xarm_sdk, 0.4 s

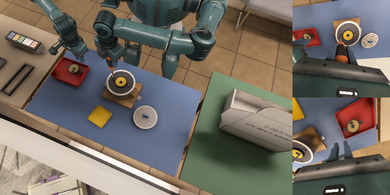R 303 -322 158, 0 0 -100, -38 -92 0, 17. L 350 -148 250, 0 -2 -100, 55 84 -2, 29. Base. Camera 754 24 903, -39 -1 -92, -16 99 5
right.set_servo_cartesian([303.3, -321.6, 157.7, 179.8, 0.1, -22.6])
right.set_gripper_position(131)
left.set_servo_cartesian([349.6, -148.4, 249.9, -179.0, 0.8, 147.0])
left.set_gripper_position(222)
base.move(0.0, 0.0, 0.0)

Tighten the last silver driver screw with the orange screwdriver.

right.set_servo_cartesian([303.7, -321.8, 157.4, 179.8, 0.1, -22.6])
left.set_servo_cartesian([350.8, -145.8, 242.9, -179.9, -0.3, 126.1])
left.set_gripper_position(0)
